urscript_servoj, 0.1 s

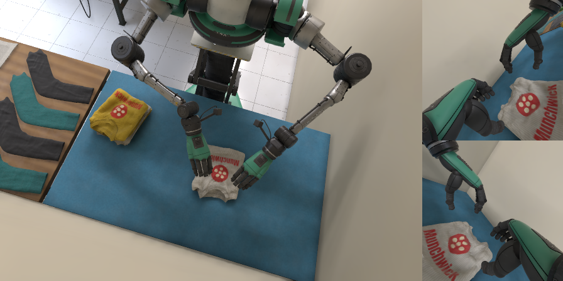R joints 71 24 -75 93 29 -47 46, 595 77 119, 30 21 -93, 78 51 36, 59, tips 15 10 124, 21 84 125, 4 84 125, -12 84 121, -27 87 110. L joints 96 67 -104 102 75 -17 13, 597 219 120, 31 -19 -93, -79 49 -36, 59, tips 15 -10 125, 21 -84 125, 4 -84 126, -12 -85 121, -28 -87 109. Torso joints 245. Base. Camera 847 87 1031, -36 -1 -93, -27 96 9
servoj([1.2467, 0.4197, -1.3146, 1.6206, 0.5144, -0.8146, 0.7970]) # right
rq_move(97) # right
set_thumb([0.015, 0.010, 0.124]) # right
set_index([0.021, 0.084, 0.125]) # right
set_middle([0.004, 0.084, 0.125]) # right
set_ring([-0.012, 0.084, 0.121]) # right
set_little([-0.027, 0.087, 0.110]) # right
servoj([1.6722, 1.1668, -1.8227, 1.7754, 1.3046, -0.2945, 0.2232]) # left
rq_move(97) # left
set_thumb([0.015, -0.010, 0.125]) # left
set_index([0.021, -0.084, 0.125]) # left
set_middle([0.004, -0.084, 0.126]) # left
set_ring([-0.012, -0.085, 0.121]) # left
set_little([-0.028, -0.087, 0.109]) # left
set_torso([0.245])
set_base([0.000, 0.000, 0.0000])

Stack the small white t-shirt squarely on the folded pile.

servoj([1.1940, 0.4579, -1.2994, 1.7286, 0.4085, -0.8529, 0.8769]) # right
servoj([1.5963, 1.2469, -1.7580, 1.8922, 1.0088, -0.2972, 0.4916]) # left
rq_move(98) # left
set_thumb([0.015, -0.009, 0.125]) # left
set_little([-0.027, -0.087, 0.109]) # left
set_base([0.000, 0.000, 0.0001])
